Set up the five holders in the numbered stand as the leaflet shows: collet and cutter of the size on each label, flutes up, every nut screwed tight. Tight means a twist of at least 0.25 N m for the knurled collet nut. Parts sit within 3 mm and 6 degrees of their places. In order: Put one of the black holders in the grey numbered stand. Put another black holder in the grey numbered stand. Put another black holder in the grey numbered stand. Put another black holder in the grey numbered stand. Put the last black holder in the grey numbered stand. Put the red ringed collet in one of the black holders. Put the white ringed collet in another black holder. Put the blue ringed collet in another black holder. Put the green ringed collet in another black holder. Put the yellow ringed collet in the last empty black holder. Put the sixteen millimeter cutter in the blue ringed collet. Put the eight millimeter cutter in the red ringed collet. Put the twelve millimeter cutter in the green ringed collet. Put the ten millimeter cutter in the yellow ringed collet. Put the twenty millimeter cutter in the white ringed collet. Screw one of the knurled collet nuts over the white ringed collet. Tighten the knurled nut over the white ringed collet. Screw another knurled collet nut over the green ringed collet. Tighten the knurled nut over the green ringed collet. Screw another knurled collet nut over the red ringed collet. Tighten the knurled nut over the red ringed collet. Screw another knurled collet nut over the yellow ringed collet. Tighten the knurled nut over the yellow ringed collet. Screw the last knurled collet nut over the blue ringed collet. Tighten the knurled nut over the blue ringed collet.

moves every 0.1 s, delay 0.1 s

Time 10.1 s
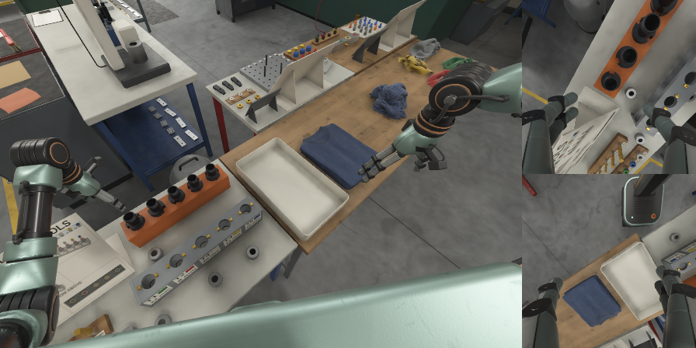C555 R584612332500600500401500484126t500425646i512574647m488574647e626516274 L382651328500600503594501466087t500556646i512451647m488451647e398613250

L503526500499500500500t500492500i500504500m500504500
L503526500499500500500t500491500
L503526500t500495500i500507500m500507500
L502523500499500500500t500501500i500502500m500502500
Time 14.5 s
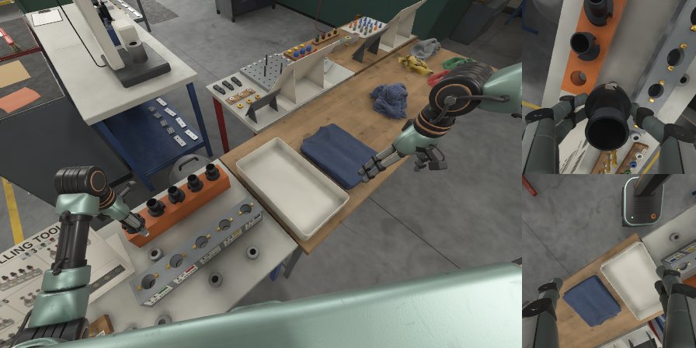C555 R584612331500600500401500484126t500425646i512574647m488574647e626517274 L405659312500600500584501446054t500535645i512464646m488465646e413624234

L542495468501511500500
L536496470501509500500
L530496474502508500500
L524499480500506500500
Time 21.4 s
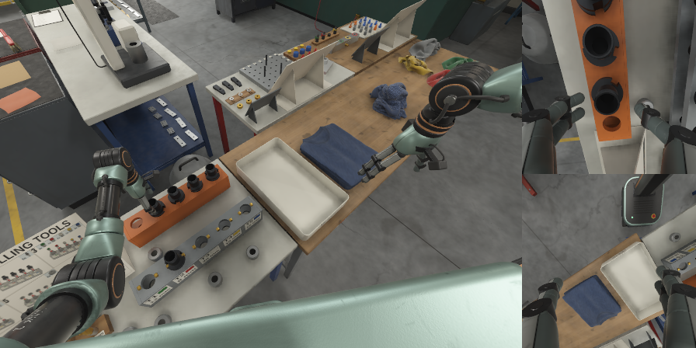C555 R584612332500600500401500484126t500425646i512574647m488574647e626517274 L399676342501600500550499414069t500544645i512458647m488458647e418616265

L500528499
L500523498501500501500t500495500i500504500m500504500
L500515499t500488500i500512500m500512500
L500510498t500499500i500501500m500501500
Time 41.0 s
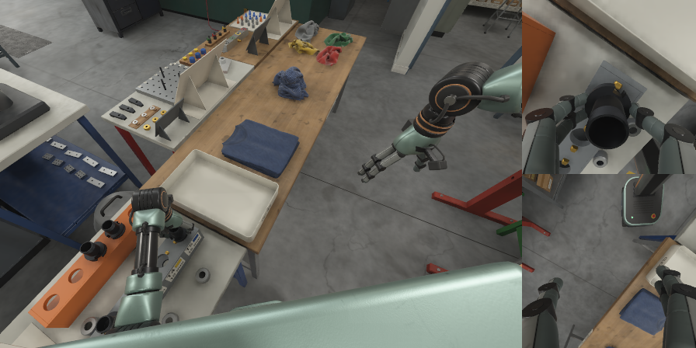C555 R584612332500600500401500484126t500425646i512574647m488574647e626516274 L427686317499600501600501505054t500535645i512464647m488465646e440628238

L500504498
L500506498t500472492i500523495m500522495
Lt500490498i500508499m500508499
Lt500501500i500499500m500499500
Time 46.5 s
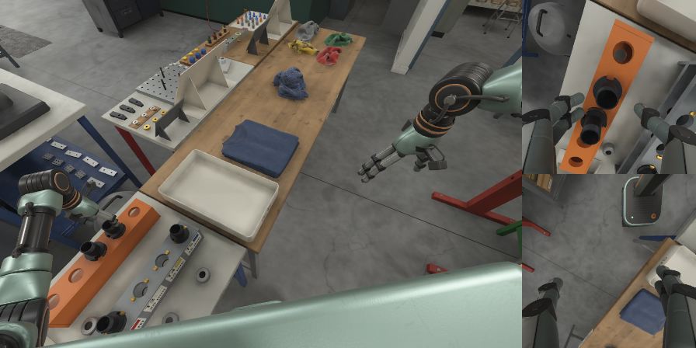C555 R584612332500600500401500484126t500425646i512574647m488574647e626516275 L368671321500600500599500488069t500544645i512458647m488458646e394611246

hold
L500507499
L499517499
L499526499
L499530499500500500500
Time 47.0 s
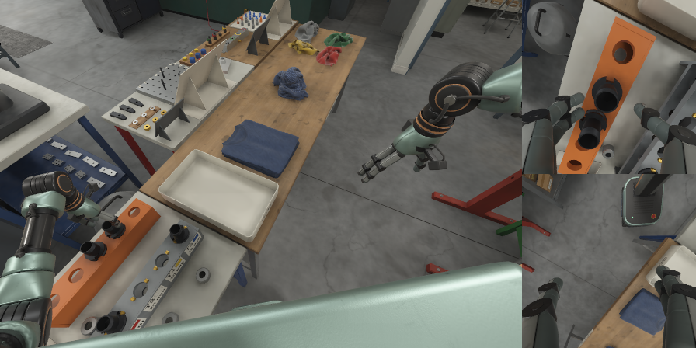C555 R584612332500600500401500484126t500425646i512574647m488574647e626516275 L368676321500600500599500488069t500544645i512458647m488458646e396612247

L500529499
L500522499500500500500t500495500i500504500m500504500
L501515499t500488500i500512500m500512500
L500509499t500491500i500507500m500507500
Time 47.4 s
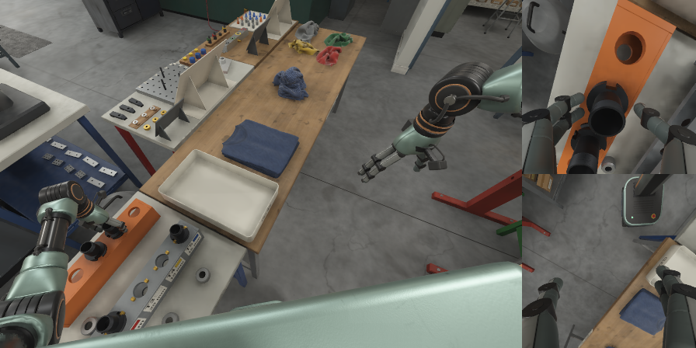C555 R584612332500600500401500484126t500425646i512574647m488574647e626516274 L368687321501600500599499488065t500542645i512459647m488459647e399613250

L500505499t500481497i500515498m500515498
Lt500471491i500524495m500523495
L501501498t500468488i500526493m500526493
Lt500465487i500531492m500530492
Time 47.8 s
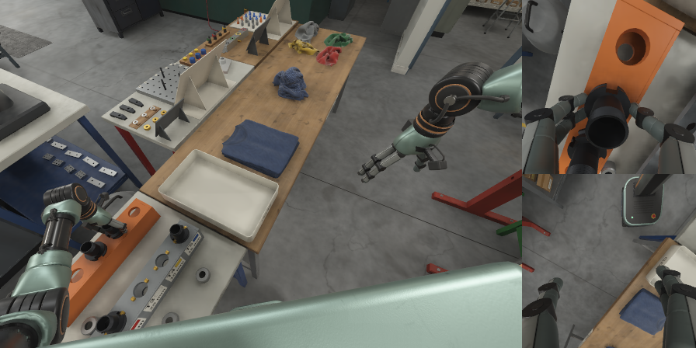C555 R584612332500600500401500484126t500425646i512574647m488574647e626516275 L367689322500600500599500488054t500535645i512463647m488464646e399614250

L501499498
L500493498
L500485498
L500471499
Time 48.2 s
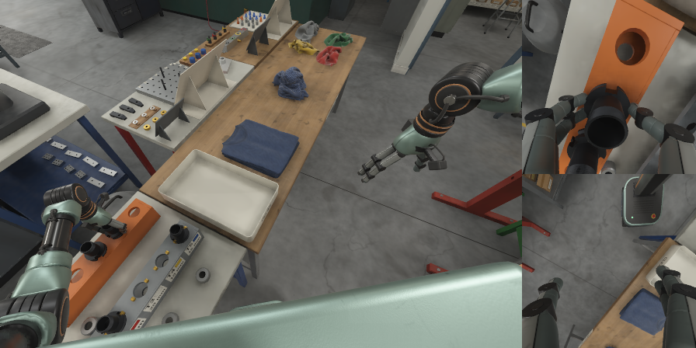C555 R584612332500600500401500484126t500425646i512574647m488574647e626516274 L368688321500600500599500488054t500534645i512463647m488464646e400614249

L501458500
L501451500
L502446498
L504449497500501500500
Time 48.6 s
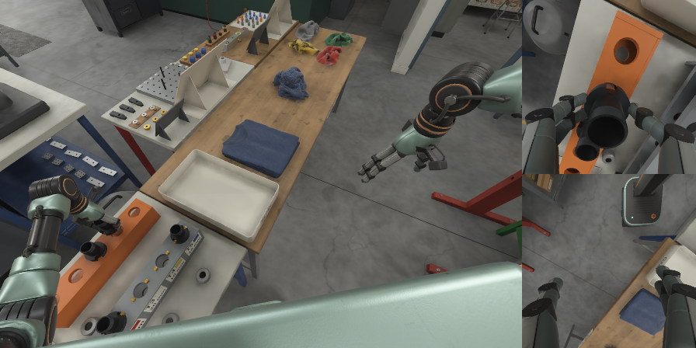C555 R584612331500600500401500484126t500425646i512574647m488574647e627517274 L368673321500600500599500488053t500534645i512464647m488464646e394611245

L509459495500502500500
L519474490500502500500
L529483484500503500500
L539492477500504500500
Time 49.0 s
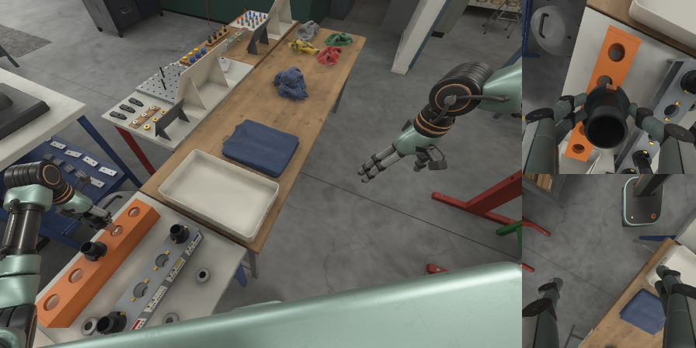C555 R584612331500600500401500484126t500425646i512574647m488574647e627517274 L372660319500600500599500486053t500534645i512463647m488464646e392610242

L545494474500505500500
L550495472500505500500
L550495473500504500500
L549495474500504499500
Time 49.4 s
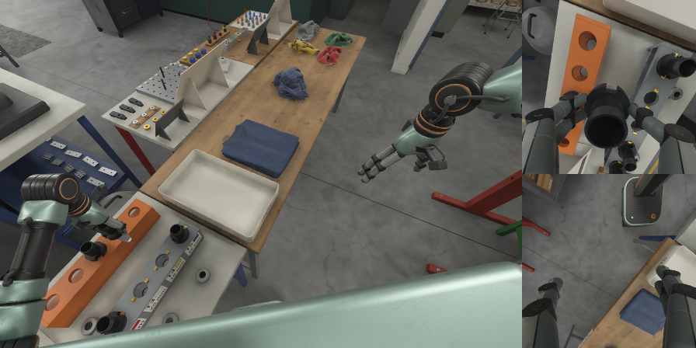C555 R584612331500600500401500484126t500425646i512574647m488574647e627517274 L389659309499600500598501479053t500534645i512464647m488464646e396615231

L546495476500504499500
L539495479500504500500
L534497481499504500500
L525500486
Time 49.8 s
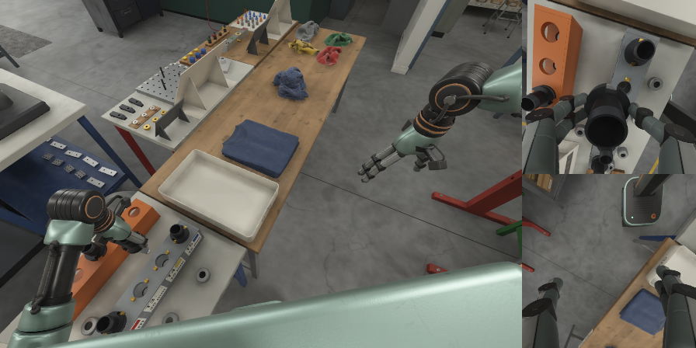C555 R584612332500600500401500484126t500425646i512574647m488574647e626516274 L407659300500600500597500474053t500534645i512464647m488464646e407621222

L518503490500502500500
L511504493
L505504496
L501501499
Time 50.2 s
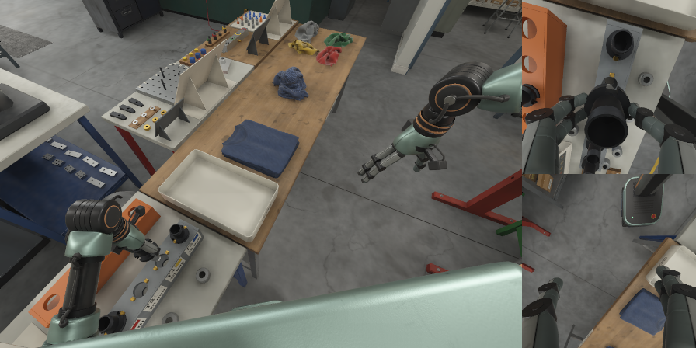C555 R584612332500600500401500484126t500425646i512574647m488574647e626516275 L416662295499600500596501471053t500534645i512464647m488464646e418625219

L500498499
hold
hold
hold
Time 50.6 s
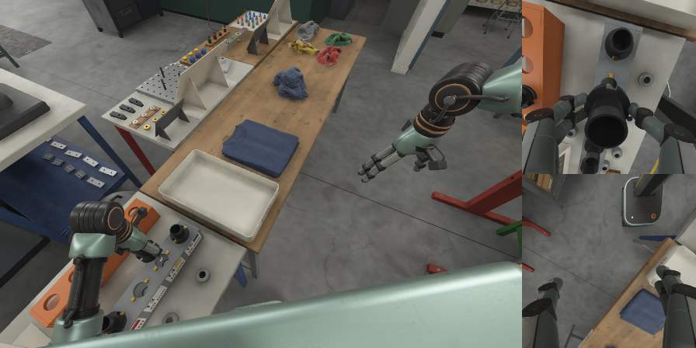C555 R584612332500600500401500484126t500425646i512574647m488574647e626516274 L416663295500600500596500471053t500534645i512464647m488464646e418625219

L500496498
hold
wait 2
L501502499
L501511498501500500500
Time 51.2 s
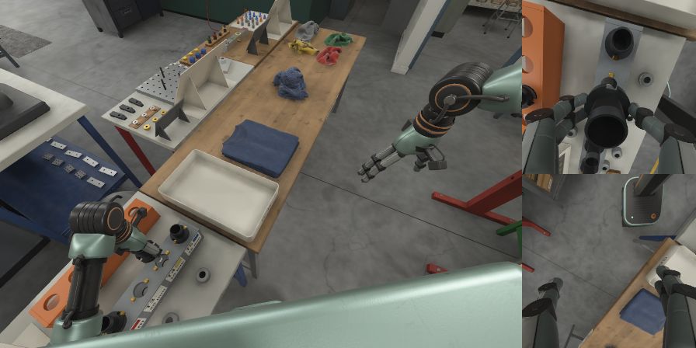C555 R584612332500600500401500484126t500425646i512574647m488574647e626516274 L416663295500600500596500471053t500534645i512464647m488464646e418625218

L501522498
L500528498501500500500
L501531498
L500531498501500500500
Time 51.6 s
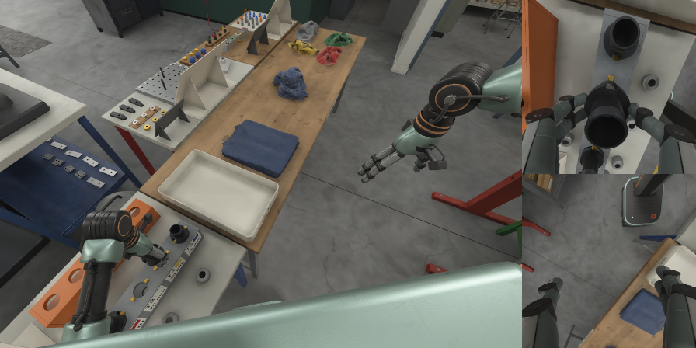C555 R584612332500600500401500484126t500425646i512574647m488574647e626516274 L416676295500600500596500471053t500534645i512464647m488464646e422626216

L501524499
L500516499
L500510499
L500507498
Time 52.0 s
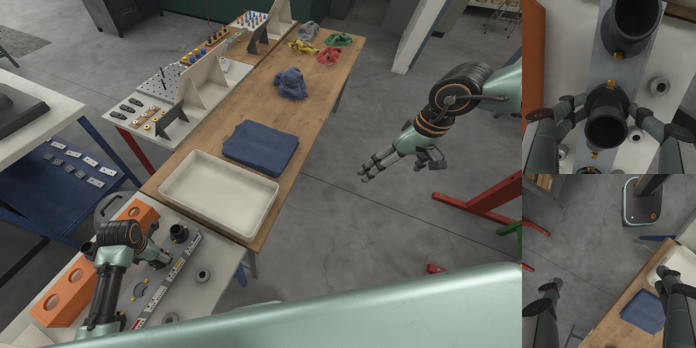C555 R584612332500600500401500484126t500425646i512574647m488574647e626516274 L416686295500600501596500471053t500534645i512464647m488464646e425627215

L501505498
L501506499t500473492i500524494m500523495
Lt500491498i500508499m500508499
Lt500501500i500499500m500499500
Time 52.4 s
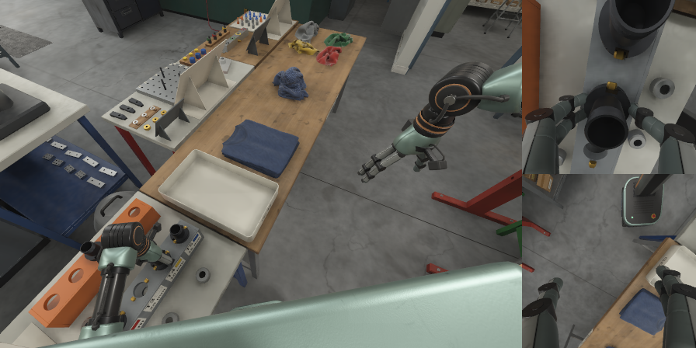C555 R584612332500600500401500484126t500425646i512574647m488574647e626516275 L416689295500600501596501471054t500534645i512463647m488464646e426627216

Lt500502500i500498500m500498500
Lt500503500i500497500m500497500
Lt500504500i500497500m500497500
Lt500507500i500495500m500495500
